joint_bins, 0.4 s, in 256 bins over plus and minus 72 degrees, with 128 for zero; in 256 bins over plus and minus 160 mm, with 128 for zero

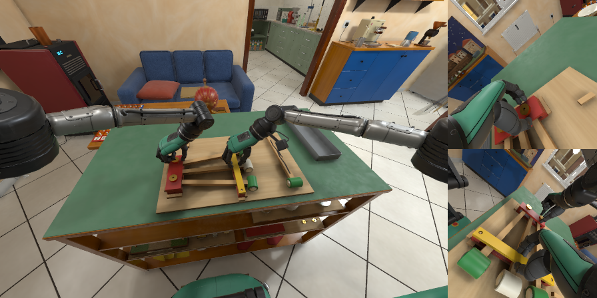R joints 92 51 -98 94 121 -53 -63, 491 -114 55, 0 5 -100, -1 100 5, 18, tips 15 30 124, 23 63 125, 6 63 125, -10 43 56, -22 42 51. L joints 101 13 -110 77 78 -107 151, 533 106 68, 1 4 -100, -5 -100 -4, 36, tips 15 -21 124, 24 -72 125, 6 -72 125, -10 -40 66, -21 -39 60. Torso joints 232. Base. Head -8 37. Camera 146 -13 485, 70 -11 -71, -14 -99 2

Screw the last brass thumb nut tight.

128 128 128 128 128 128 128 7 128 128 128 128 128 128 128 128 128 128 128 128 128 128 128 127 124 128 119 134 125 134 97 128 128 128 128 128 128 128 128 128 128 128 128 128 128 128 127 128 128 128 128 128
